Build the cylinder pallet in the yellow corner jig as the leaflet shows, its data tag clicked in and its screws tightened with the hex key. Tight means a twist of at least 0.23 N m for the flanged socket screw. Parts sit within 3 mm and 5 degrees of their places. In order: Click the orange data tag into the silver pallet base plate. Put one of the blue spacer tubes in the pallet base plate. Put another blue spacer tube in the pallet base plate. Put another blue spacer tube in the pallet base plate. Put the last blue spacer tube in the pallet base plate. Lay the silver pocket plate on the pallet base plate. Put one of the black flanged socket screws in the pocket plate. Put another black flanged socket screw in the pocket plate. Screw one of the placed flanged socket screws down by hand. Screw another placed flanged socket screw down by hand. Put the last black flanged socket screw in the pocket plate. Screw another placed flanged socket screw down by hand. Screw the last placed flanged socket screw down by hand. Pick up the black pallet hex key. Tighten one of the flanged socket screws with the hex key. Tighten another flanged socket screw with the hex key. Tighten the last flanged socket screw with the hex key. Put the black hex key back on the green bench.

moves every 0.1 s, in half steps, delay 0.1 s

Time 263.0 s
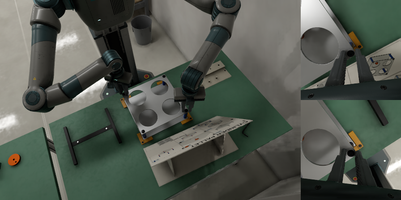C561 R451732391500600500405500532022e375676356 L530731363500600500600500501022e570648438

R500498503500368500500e503462488 L498498501500368500500
R498498501500366500500 L498498501500366500500
R498498501500366500500 L500496503498366501500
R498498501500366500500 L500498503498366501500
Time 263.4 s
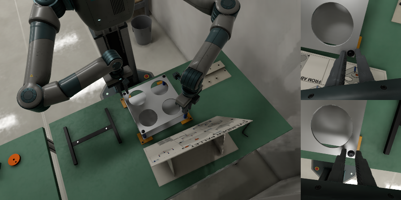C561 R451731391500600500411500454022e376668353 L530732363500600500568500573022e570649438

R500498503502368499500e501466492 L500498503500368500500
R500498503500368500500 L498498501500368500500
R498498501500368500500 L498498501500368500500
R498498501500366500500 L500498503500366500500e496504495
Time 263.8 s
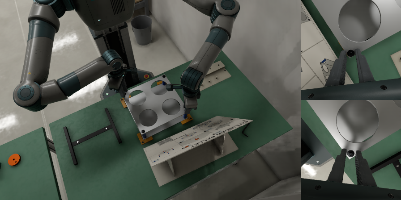C561 R451731391500600500473500404022e377662351 L530732363500600500494500600022e570651438

R500498503500366500500 L500498503500366500500
R500498503500368500500e505468493 L500498503499366498500
R500498503501368502500 L498498501499368498500
R498498501501368502500 L500498503500368500500
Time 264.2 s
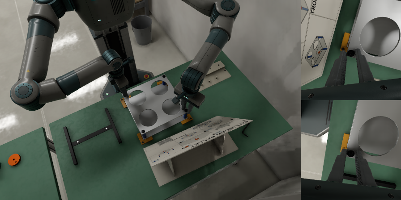C561 R451731391500600499560499420022e378657350 L530732363500600500417500555022e570651438

R498498501501366502500 L498498501498368501500
R500498500500366500500e503470495 L498498501498366501500
R500498503500368500500 L497498502500366500500
R500498503500368500500 L500498503500368500500
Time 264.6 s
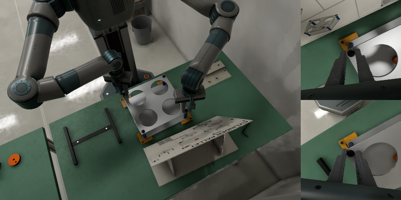C561 R451732391500600500599500489022e379652349 L530732363500600500403500477022e570653438

R500498503500368500500 L500498503500368500500
R498498501500366500500e509470498 L500498503500368500500
R498498501500366500500 L497498502500366500500
R498498501500368500500 L498498501500366500500
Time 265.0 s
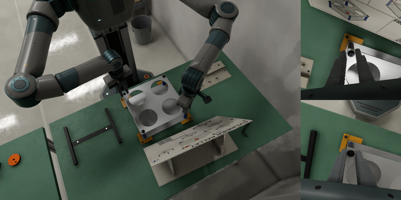C561 R451731391500600500576500565022e380647349 L530731363500600500450500414022e570656439

R498498501501368502500 L500498503500368500500
R498498501500374500500e510472500 L498498501500376500500
R500498503500412500500 L500498503500412500500
R500498503500456500500
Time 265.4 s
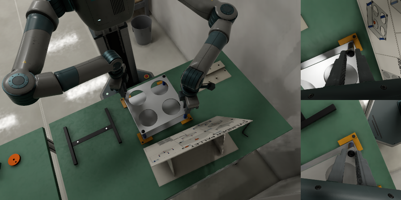C561 R451731391500600500508500600022e381642348 L530732363500600500526500403022e570658440

hold
L498498501
hold
R498498501500500500478 L498498501502500499478
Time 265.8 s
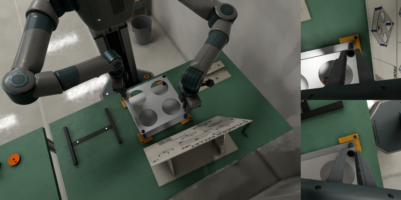C561 R451731391500600500497500600022e382641348 L530732363500600500536500407022e569659440

hold
hold
hold
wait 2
R498498501498546501500 L498498501500546500500
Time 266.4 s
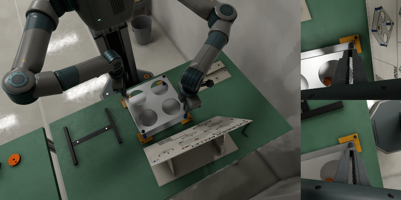C561 R451731391500600500497500600008e382641348 L530732363500600500537500407008e569659439

R498498501498590501500 L498498501500590500500
R498498501499622498500 L500498503500622500500
R498498501499630498500 L500498503498630501500
R500500503499632498500e491528502 L500498503498632501500
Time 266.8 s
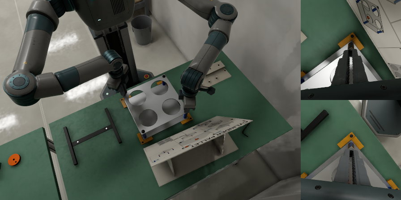C561 R451731391500600500547500588008e381644348 L530732363500600500485501401008e569658439

R500500503500634500500 L500498503500634500500
R500500503500634500500 L500498503499634498500
R500500503500632500500e492526503 L500498503499634498500e498484491
R500500503500632500500 L500498503500632500500
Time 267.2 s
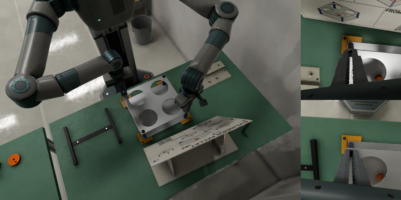C561 R451731391500600500594500535008e380649349 L530732363500600500424500436008e569656439

R500500503500632500500 L500498503500632500500
R500500503500634500500 L500498503502632499500
R500500503500634500500e490528503 L500498503502634499500
R500500503499632498500 L500498503500634500500
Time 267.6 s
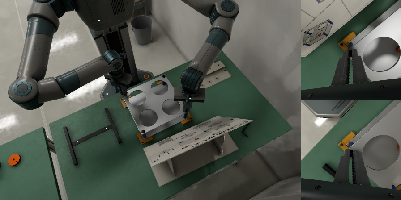C561 R451731391499600500585500447008e379654349 L530732363500600500402500521008e570653438

R500500503499632498500 L500498503500634500500
R500500503499632498500 L500498503500632500500
R500500503500632500500e492530506 L500498503500632500500
R500500503500632500500 L500498503500632500500
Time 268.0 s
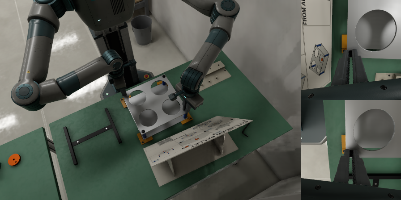C561 R451731391500600500530500405008e377659350 L530732363500600500440500580008e570652438

R500500503500634500500 L500498503499634498500
R500500503500634500500 L501498502499634498500
R500500503500632500500e496530508 L501498502499634498500
R500500503499632498500 L501498502502632499500
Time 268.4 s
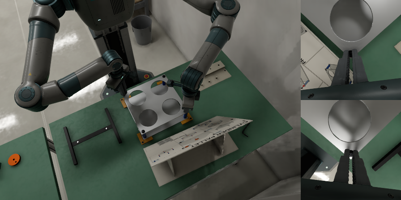C561 R451732391500600500442500418008e376664352 L530732363500600500528500596008e570650438

R500500503499632498500 L501498502502632499500
R500500503500634500500e497532510 L501498502500632497500
R500500503500632500500 L501498502499634498500e498492497
R500500503500632500500 L501498502499634498500
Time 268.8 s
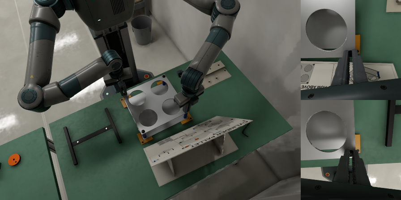C561 R451732391500600500401500486008e376670353 L530732364500600500589500546008e570650438

R500500503500626500500 L501498502500626500500
R500500503500588500500 L501498502500588500500
R500500503500544500514 L498498501500544500514
hold
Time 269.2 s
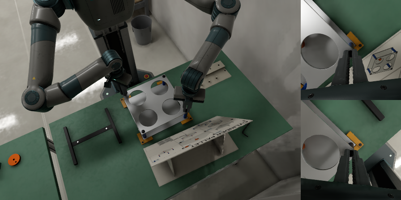C561 R451732391500600500413500550013e375675355 L530732364500600500598500481008e570648438

L498498501
hold
R498498501500500500500
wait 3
R500498503500454500500 L500498503500456500500
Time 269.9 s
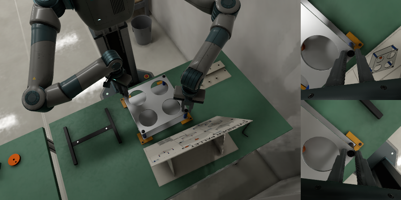C561 R451732391500600500415500552022e375676356 L530732363500600500598500478022e570648438

R500498503500410500500 L500498503500410500500
R500498503500378500500e502466486 L500498503500376500500
R500498500500370500500 L498498501500368500500e496502495
R498498501500366500500 L498498501500368500500
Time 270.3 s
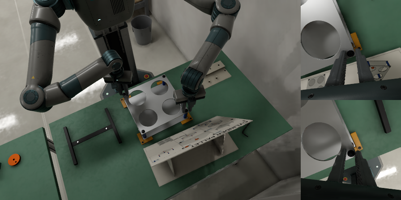C561 R451732391500600500401500512022e376673354 L530732363500600500598500521022e570649438

R498498501500366500500 L498498501500368500500
R500498503500366500500e503466490 L500498503500368500500
R500498503500368500500 L500498503500366500500
R500498503500368500500 L500498503499366498500
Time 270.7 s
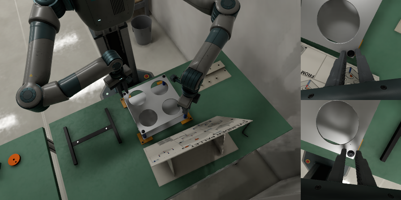C561 R451732391500600500430500428022e376667352 L530732363500600500543500590022e570649438

R500498503500368500500 L500498503499366498500
R498498501500366500500e504466492 L498498504500368500500
R498498501500366500500 L498498501498368501500
R498498501501368502500 L498498501498368501500
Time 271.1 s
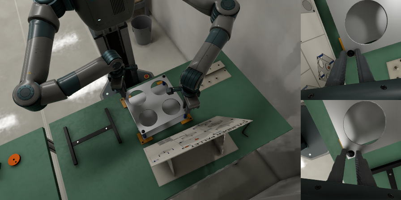C561 R451732391500600499504499400022e377661351 L530732364500600500464500593022e570651438

R500498503501368502500 L500498503499366498500
R500498503501368502500 L500498503500366500500
R500498503500366500500e505466493 L498498501500366500500
R498498501500366500500 L498498501498368501500
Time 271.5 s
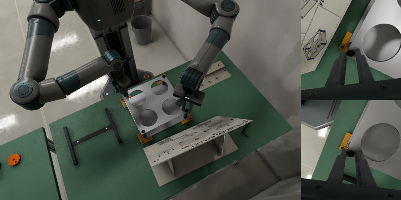C561 R451732391500600500568500427022e378656350 L530732364500600500411500546022e570653438

R498498501500368500500 L500500503500368500500
R498498501501368502500 L500498503499368498500
R500498503500368500500 L498498501500366500500e495510497
R498498501500368500500 L497498502500366500500
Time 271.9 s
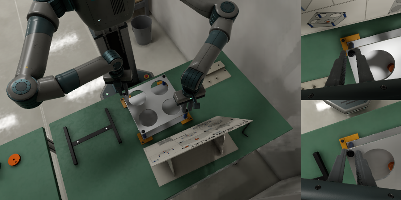C561 R451732391500600500600500500022e379651349 L531732364500600500405500468022e570655439

R498498501500366500500e508466497 L498498501500368500500
R498498501501366502500 L500498503500368500500
R500498503501366502500 L500498503500368500500
R500498503500368500500 L500498503500366500500
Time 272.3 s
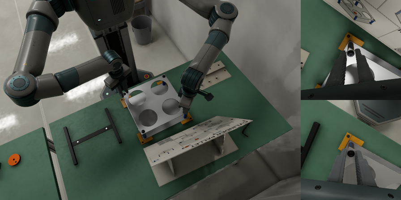C561 R451732391500600500561500580022e380645348 L530732363500600500468500405022e569656439

R500498503500376500500 L498498501500374500500
R498498501500412500500 L498498501500412500500
hold
hold
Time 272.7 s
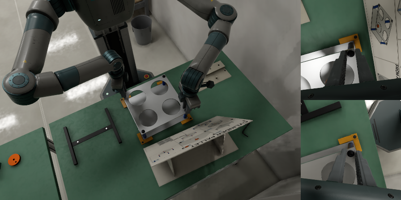C561 R451732391500600500498500600022e382642348 L530732363500600500534500406022e569659439

hold
hold
R500498503499500498478 L500498503499500498478
hold
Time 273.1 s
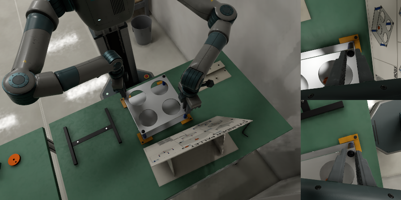C561 R451732391500600500496500600022e382641348 L530732363500600500536500407020e569659439

hold
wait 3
R500498503500546500500e500502500 L500498503500544500500
R500498503500590500500 L500498503500590500500
R500498503500622500500 L500498503502624499500e497480490
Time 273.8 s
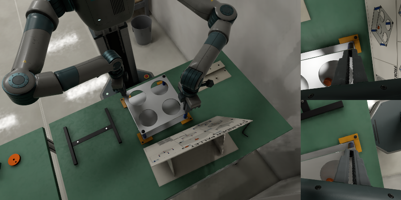C561 R451732391500600500502500600008e382641348 L530732363500600500531500405008e569659440

R500498503500630500500 L500498503502632499500
R500498503500632500500 L500498503500632500500
R500500503500634500500 L500498503500632500500
R500500503500634500500e488528501 L500498503500632500500
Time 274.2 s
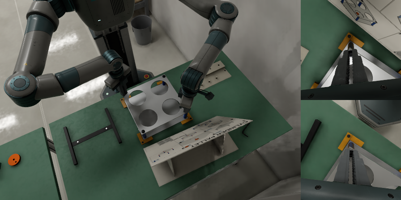C561 R451732391500600500571500570008e381646348 L530732363500600500455500411008e570656439

R500500503500634500500 L500498503500634500500
R500500503500632500500 L500498503500634500500
R500500503499632498500 L500498503500632500500
R500500503499632498500e490526503 L500498503500632500500
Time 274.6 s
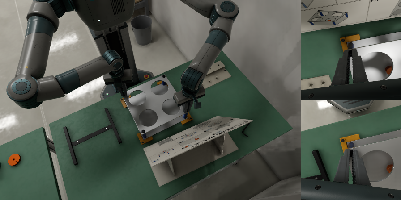C561 R451732391499600500600501496008e379651349 L530732363500600500404500471008e570654438

R500500503499632498500 L500498503499632498500
R500500503500634500500 L500498503499634498500
R500500503500634500500 L500498503500634500500
R500500503500632500500 L500498503502634499500
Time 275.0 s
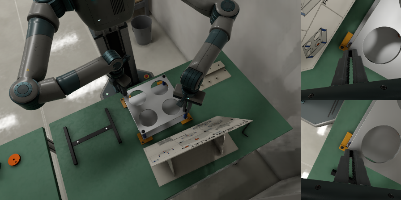C561 R451732391500600500566500425008e378656350 L530732363500600499413500550008e570653438

R500500503499632498500e492530506 L500498503502632499500
R500500503499632498500 L500500503500632500500
R500500503499634498500 L500500503500632500500
R500500503500634500500e493530508 L500500503500634500500e498488494
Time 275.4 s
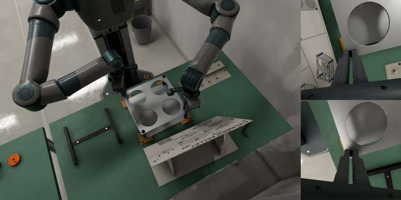C561 R451732391500600500491500400008e377661351 L530732363500600500477500597008e570651438

R500500503500632500500 L500500503499634498500
R500500503500632500500 L500500503499634498500
R500500503500632500500 L501500502500632497500
R500500503500632500500e495532509 L501500502502632499500
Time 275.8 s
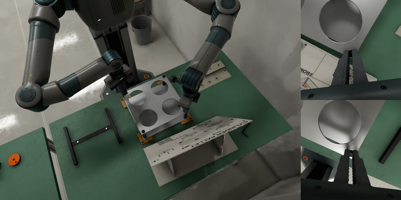C561 R451732391500600500421500439008e376667352 L530732363500600499555501583008e570649438

R500500503500632500500 L501500502502632499500
R500500503500634500500 L500500503500634500500
R500500503500626500500 L500500503499626498500
R500500503500588500500 L500500503499588498500
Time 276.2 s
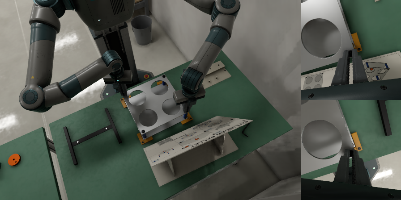C561 R451732391500600500400500505008e375673354 L530732364500600500596500527008e570648438

R500500503500544500514 L500500503500544500514
L500500503500514500500
hold
L498496501
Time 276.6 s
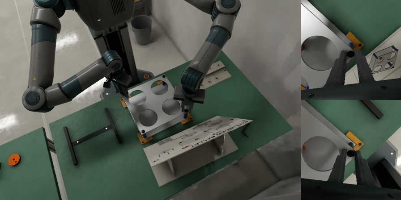C561 R451732391500600500414500551020e375677356 L530732364500600500598500479022e570648438

hold
hold
hold
R498498501500456500500e499480493 L498498501500456500500
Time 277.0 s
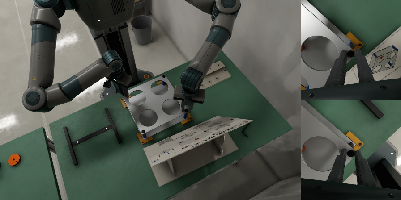C561 R451732391500600500414500552022e375677356 L530732364500600500598500478022e570648438

R498498501500412500500 L498498501500414500500
R498498501500380500500 L500498503500384500500
R500498503500370500500 L500498503500376500500
R500498503500368500500e503464488 L500498503500374500500
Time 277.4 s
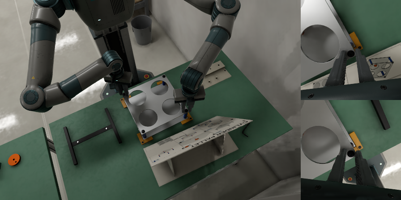C561 R451732391500600500402500522022e375673354 L530732363500600500600500509022e570649438

R500496503500368500500 L498498501500374500500
R498496501500370500500 L498498501500374500500e497504500
R498498501500370500500 L500498503500374500500
R498498501502370499500 L500498503500374500500
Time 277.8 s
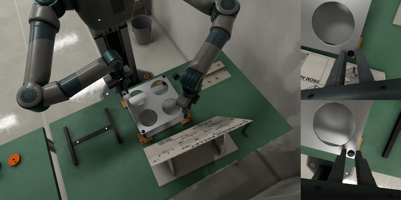C561 R451732391499600500422499437022e376667352 L530732363500600500557500582022e570650438

R500498503502370499500 L500498503500374500500
R500498503500370500500e505468491 L498498501497374500500
R500498503500368500500 L500496500497374500500
R498498501500368500500 L500498503500374500500e496504495
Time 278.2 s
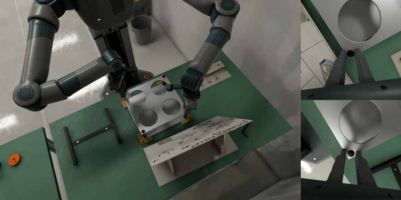C561 R451732391500600500481500402022e377661351 L530732364500600501493499600022e570651438

R498498501500370500500 L500496503500374500500
R498498501500370500500 L498498501500374500500
R498498501500378500500e506468495 L498498501500374500500
R500498503501414502500 L500498503500374500500
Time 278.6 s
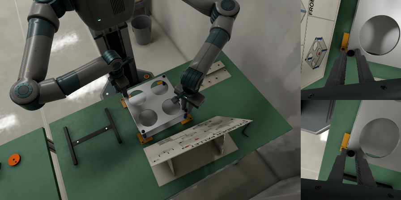C561 R451732391500600499565499424022e378656350 L530732363500600500419500559022e570652438

R501498502500456500500 L500498503500374500500
L500498503499374498500
R498498501500498500500 L498498501499374498500
L498498501499374498500
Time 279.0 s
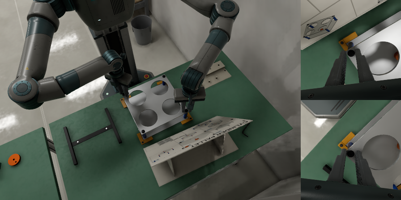C561 R451732391500600500589500455022e379653349 L531732364500600501401500486022e570653438

L498496501500380500500
L500498503500416500500
hold
hold
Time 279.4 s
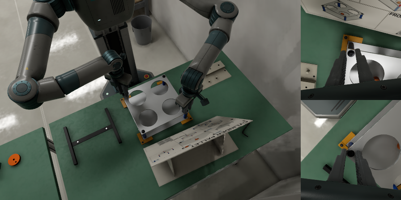C561 R451732391500600500589500454022e378653349 L530732363500600500434500425022e569655439

hold
hold
R500498503500500500478 L497498502500500500478
hold
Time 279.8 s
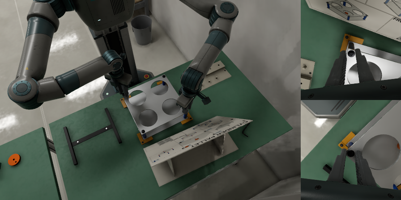C561 R451732391500600500589500454022e378653349 L531732364500600500438501422021e569655439

hold
hold
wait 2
R498498501500544500500 L498498501498546501500
R498498501500590500500 L498498501500592500500
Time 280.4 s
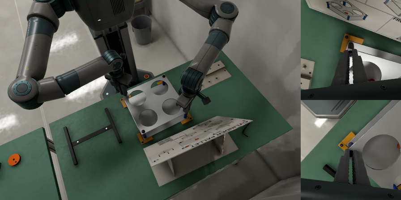C561 R451732391500600500589500454008e379653349 L530732363500600501438501422008e569655439

R498500501500622500500 L498498501500624500500
R498500501499630498500 L500498503500632500500
R498500501499632498500e492530506 L500498503500634500500
R500500503499632498500 L500498503500634500500
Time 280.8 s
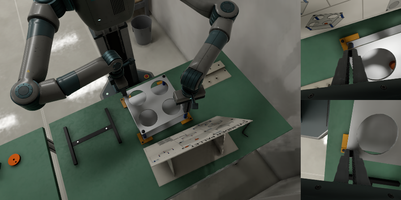C561 R451732391500600500536500407008e377658350 L530732363500600500401500484008e569654438

R500500503500632500500 L500498503500634500500
R500500503500632500500 L500498503500634500500e498484494
R500500503500632500500 L500498503500634500500
R500500503500632500500e496528508 L500498503500634500500
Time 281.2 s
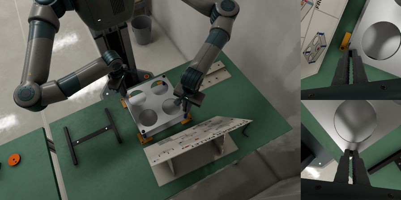C561 R451732391500600500457500410008e376663351 L530732363500600500421500562008e570652438

R500500503500632500500 L500498503500634500500
R500500503500632500500 L500498503500634500500
R500500503500632500500 L500498503500636500500
R500500503500632500500e497532510 L500498503499636498500
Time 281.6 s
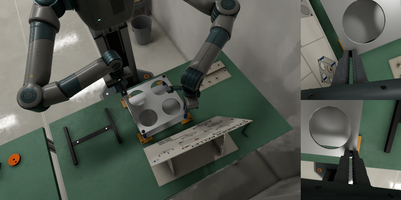C561 R451732391500600500405500469008e376669353 L530732364500600500492500600008e570650438

R500500503500632500500 L501498502499634498500
R500500503500626500500 L500498500499626498500
R500500503500588500500 L500498500502588499500
R500500503500544500500 L500498500502546499500
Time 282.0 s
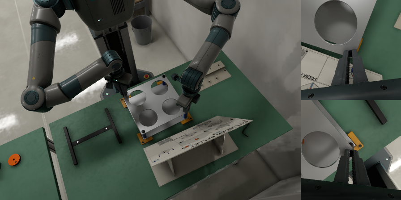C561 R451732391500600500411500545008e375675355 L530732364500600500565500576008e570649438

hold
hold
hold
R500500503500500500514 L500498500497498500514
